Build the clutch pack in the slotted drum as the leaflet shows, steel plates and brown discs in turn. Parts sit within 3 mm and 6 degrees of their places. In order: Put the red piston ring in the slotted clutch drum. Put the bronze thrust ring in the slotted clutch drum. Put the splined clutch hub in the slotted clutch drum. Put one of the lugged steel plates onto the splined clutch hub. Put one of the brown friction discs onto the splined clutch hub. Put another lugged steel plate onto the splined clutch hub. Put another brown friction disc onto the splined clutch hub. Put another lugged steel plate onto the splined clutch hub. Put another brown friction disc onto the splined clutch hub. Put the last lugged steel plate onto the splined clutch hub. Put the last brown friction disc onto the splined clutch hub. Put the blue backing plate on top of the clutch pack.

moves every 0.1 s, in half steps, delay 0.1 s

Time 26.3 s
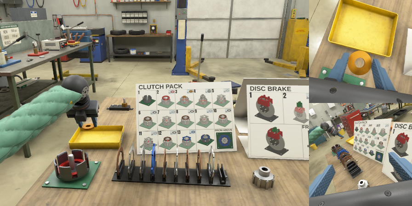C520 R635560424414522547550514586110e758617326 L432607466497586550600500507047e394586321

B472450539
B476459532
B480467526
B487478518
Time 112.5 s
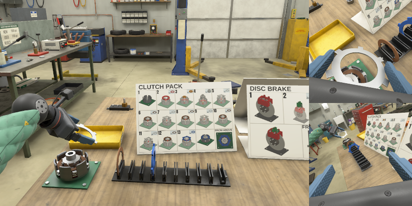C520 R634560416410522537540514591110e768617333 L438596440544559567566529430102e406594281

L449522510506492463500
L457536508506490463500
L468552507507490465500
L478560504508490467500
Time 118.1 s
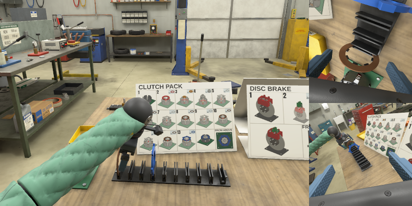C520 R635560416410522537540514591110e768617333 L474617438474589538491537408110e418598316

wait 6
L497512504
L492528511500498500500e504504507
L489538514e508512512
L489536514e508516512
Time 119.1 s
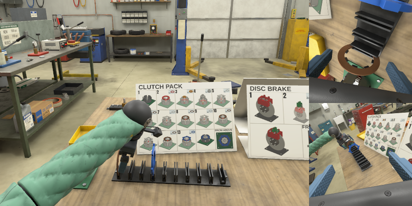C520 R635560416410522537540514591110e768617333 L472622440473589538492537408110e418599316

L491532513e508516512
L491522509e504508507
L497508504e504504507
Le504506507
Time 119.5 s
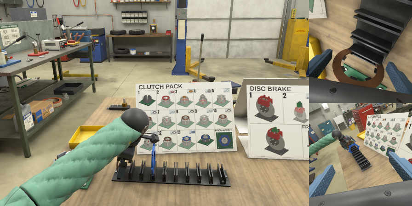C520 R634560416410522537540514591110e768618333 L470628442473589538492537407110e418600316

hold
L502496499500500500460
L502496499500500500460
L502496499500500500460
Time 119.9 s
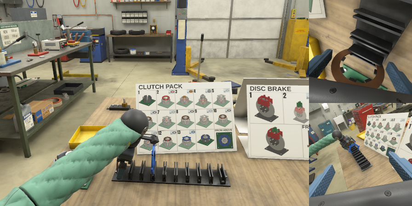C520 R635560416410522537540514591110e768618333 L471628442474589538492537408108e418601316

L501498497500500500460
L501496497500500500490
L501482493500500500490
L500462487500500500490
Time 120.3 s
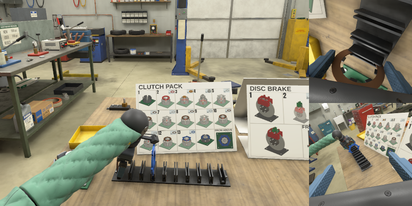C520 R634560416410522537540514591110e768618333 L471627442474589538492537407099e418600316

L499436476503498496500
L498416470504496491500
L494404470507490483500
L488404477512486474500
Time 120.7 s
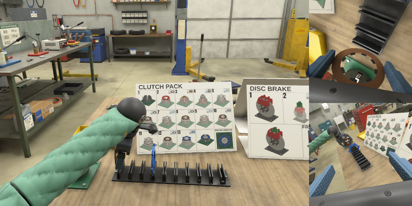C520 R634560416410522537540514591110e768618333 L470612437478589540498540408099e416596312

L482414487514484470500
L477426494514484470500
L473434500514484470500
L472440503515484468500
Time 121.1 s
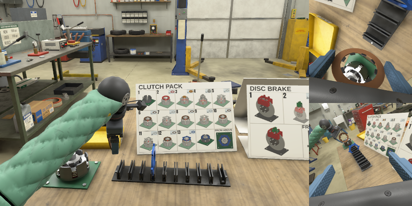C520 R634560416410522537540514591110e768618333 L465597436492588547518547414099e413594306

L470448504515484468500
L469452504514482470500
L469460504514482470500
L470464506516484470500
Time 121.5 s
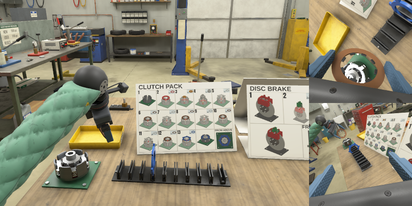C520 R634560416410522537540514591110e768618333 L458588437505583555539549422099e411593300

L470470506516484470500
L469476504514484470500e491496473
L469482504514484470500
L469486504516484470500
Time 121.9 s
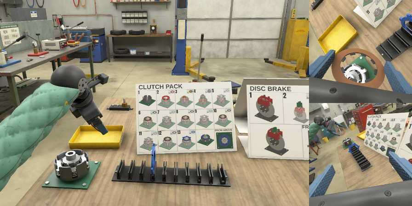C520 R634560416410522537540514591110e768618333 L452583438515575565558546433099e408592292

L467496505515482468500
L467500505516482470500
L465506506516484470500
L467512505514484470500
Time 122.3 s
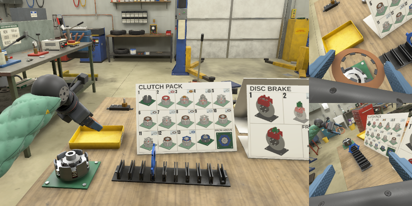C520 R634560416410522537540514591110e768618333 L445584440522563574575538446099e406592283

L465520506513484469500
L467526505514484470500
L464532504516484470500
L464540504516482470500
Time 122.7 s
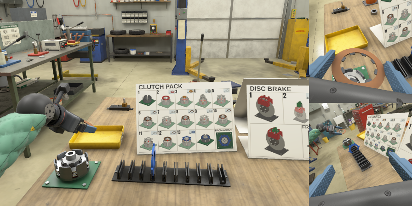C520 R634560416410522537540514591110e768618333 L437590442525550583588525458099e404592274

L462548505516482470500
L464556504514484470500
L464570504514484470500
L468578503513486476500
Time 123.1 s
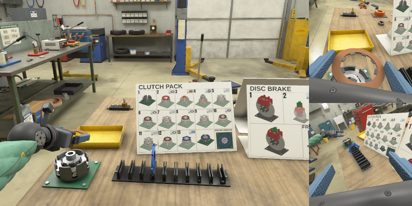C520 R634560416410522537540514591110e768618333 L429602443524536590595508471099e404591268

L477576503509490482500
L487564500506494490500
L497546499
L501530497
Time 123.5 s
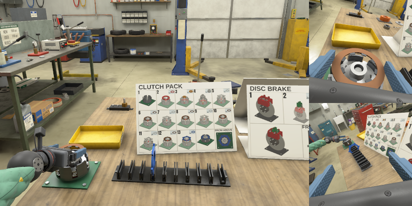C520 R634560416410522537540514591110e768618333 L425617444522529593597501477099e404592266

L504510498500500500500
hold
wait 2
L501496497
hold
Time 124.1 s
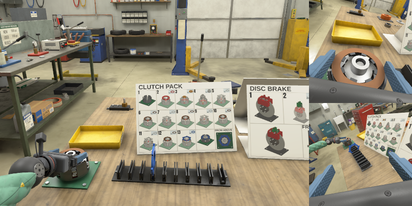C520 R634560416410522537540514591110e768618333 L425619444522529593597500477099e404593266

L502496499499502498500
L502498499
L504500498499502498500
L504500498498502501511
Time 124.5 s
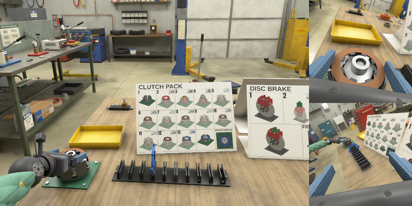C520 R634560416410522537540514591110e768618333 L425619444524530593597499476099e404593267

hold
L502496499
hold
L501494497
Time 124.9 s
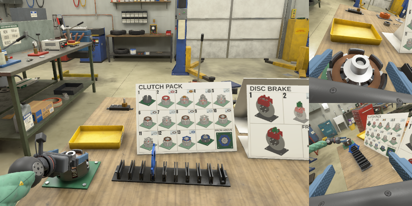C520 R634560416410522537540514591110e768618333 L426619444524530592597499475110e404593267

L499480494
L500460487
L504438476496506511500
L511426468493510521500
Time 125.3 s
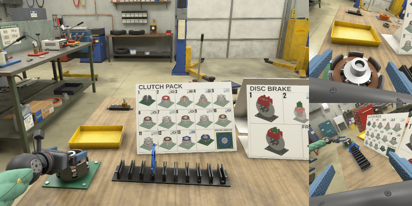C520 R634560416410522537540514591110e768618333 L426613442525532592596501474110e403591265

L524424468490514530500
L539440471487516531500
L555454477487516533500
L562468480487516533500
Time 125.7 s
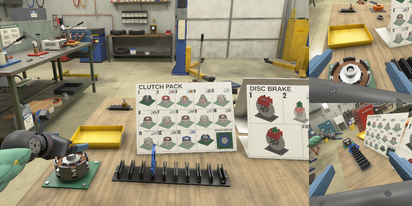C520 R635560416410522537540514591110e768618333 L433601436525545586591520463110e403588264

L572474482487516533500
L578482481487516533500e504512543
L581488484487516533500
L587494486487516533500
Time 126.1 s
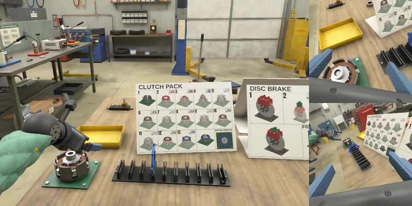C520 R634560416410522537540514591110e768617333 L448598433523557579579536451110e404590269

L591500486487516533500
L589500487487516531500
L590500488487516533500
L590498488487516533500
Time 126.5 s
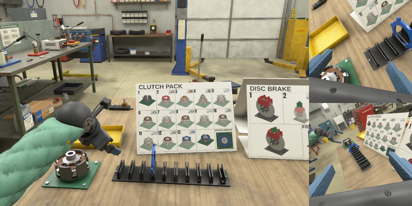C520 R634560416410522537540514591110e768617333 L466598430516569571563548439110e406594281

L591500486487514533500
L589500487487514533500e528516591
L586502488486516534500e528512591
L585502491486516534500
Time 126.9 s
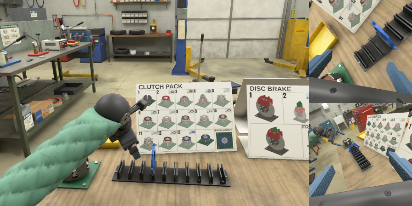C520 R634560416410522537540514591110e768617333 L484599428506578563542555428110e410597298

L575508494487514533500
L572512497487516533500
L561520501487516533500
L552526505487516533500
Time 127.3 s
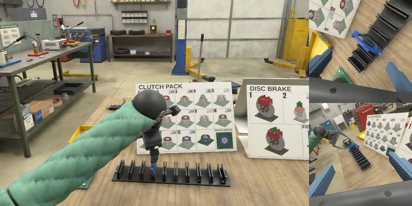C520 R635560416410522537540514591110e768618334 L499602428493583556521556420110e417599314

L539534512487516533500
L528540515487514531500
L514542520489512528500
L503538519493510521500
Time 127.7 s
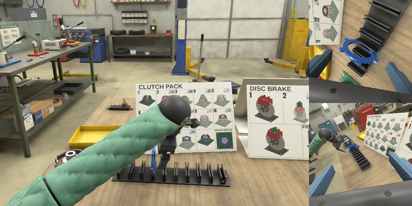C520 R635560416410522537540514591110e768618334 L505611431480584550500551414110e424600326

L496530515495508516500
L494522510496504511500
L496510504498502505500
hold
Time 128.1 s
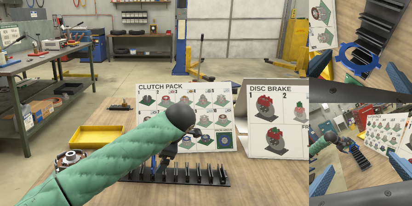C520 R635560416410522537540514591110e768618334 L504616434474584548492548412110e425601328

hold
hold
Re497498499 L497510508e504500504
L493524517499500498500
L490536521
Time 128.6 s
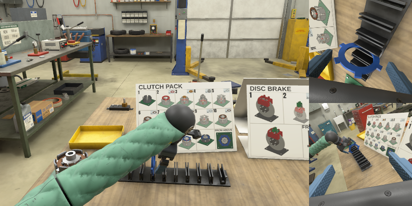C520 R635559416410522537540514591110e768616333 L503618436475584548492547412110e426601328

L487540520
L489530519
L493520513
hold
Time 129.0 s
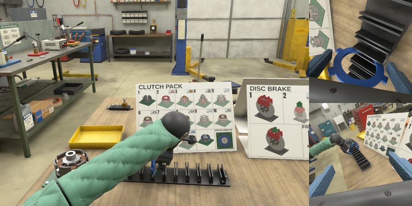C520 R635560416410522537540514591110e768617333 L501626440475584547493547412110e426604328

L498500501
hold
L499498498502498499460
L501496497500498500460
L501496497500500500460
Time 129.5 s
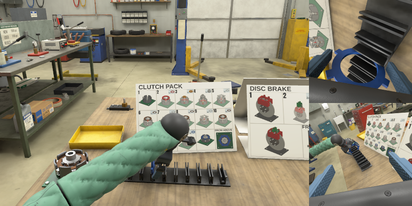C520 R635560416410522537540514591110e768617333 L501626440475584548493548412110e426604328

hold
L499496498500500500490
L499496498500500500490
L500488496500500500490
L500474491
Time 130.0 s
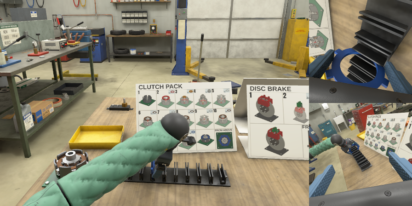C520 R635560416410522537540514591110e768617333 L501626440475585547493547412102e426604328

L500448482502500499500
L499426471504498494500
L491414469504496485500
L481414471504494473500
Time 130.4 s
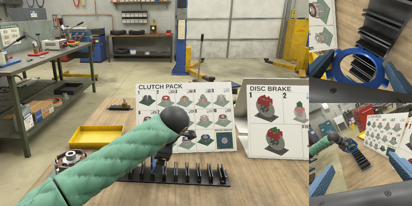C520 R635560416410522537540514591110e768617333 L501616436477585548495548413102e424600325

L467428479505492466500
L455448487507490465500
L445460494507490465500
L439470499507490465500
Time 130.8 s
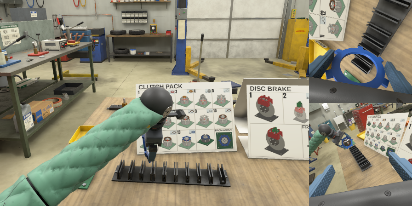C520 R635560416410522537540514591110e768617333 L493603433494586551512551415102e417598314

L434478502506490463500
L428484505507492465500
L426490508507492465500
L424494509507490465500e479494445
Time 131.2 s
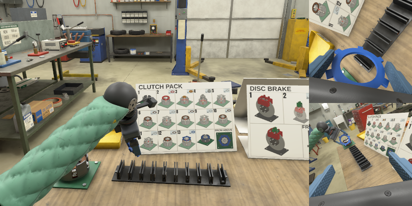C520 R634560416410522537540514591110e768617333 L479599434512583555530549418102e411597300

L420496511506490463500
L420496511509490464500
L423496512507490465500
L419496512507490465500
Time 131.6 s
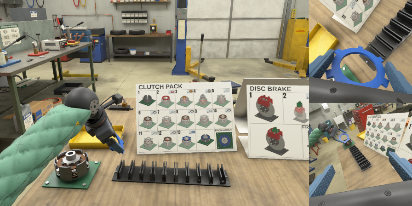C520 R634560416410522537540514591110e768617333 L463599436529575560548543423102e408596288

L419498512507490465500
L425500511507490465500
L428506512507490465500
L432508512507492465500
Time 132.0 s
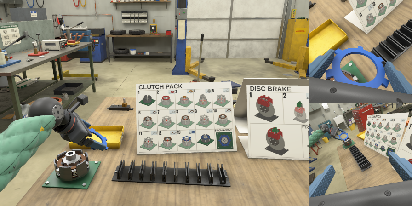C520 R634560416410522537540514591110e768617333 L446600439543563565563531429102e406596281

L436516510507492465500
L441522507507490465500
L445530507507490465500
L456538506507490465500
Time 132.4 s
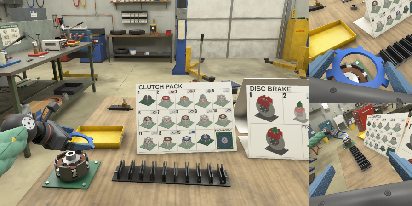C520 R634560416410522537540514591110e768617333 L433605442552547571574517434102e405597277

L467546505506492468500
L479548502505492475500
L489538501504494482500
L497528499503496487500
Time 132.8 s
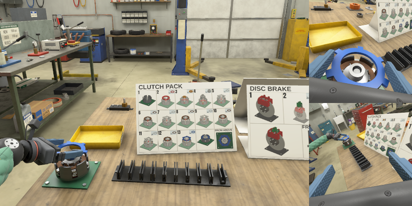C520 R634560416410522537540514591110e768618333 L426615443556533576579503439102e405600275

L501514497503498492500
L503504496
hold
hold
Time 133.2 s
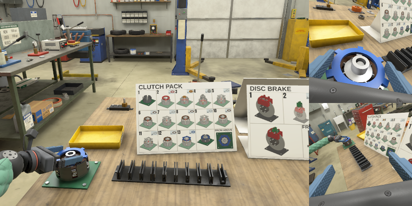C520 R634560416410522537540514591110e768617333 L426618443557529577580500440102e405601274

hold
hold
L504494498
hold
L504494498
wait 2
L504498498499500498500
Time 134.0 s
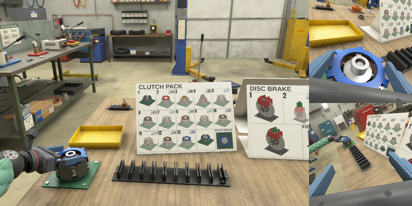C520 R634560416410522537540514591110e768617333 L426618443557529577580500440102e405601274

L504504498499500498510
hold
hold
L501494497
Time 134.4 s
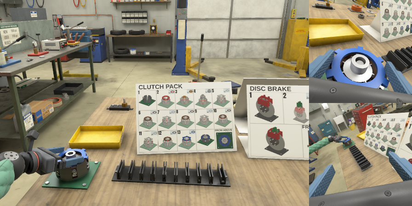C520 R634560416410522537540514591110e768617333 L426619443557529577580499440110e405602275

L501494497
L500480496
L497462490
L490440480498500501500
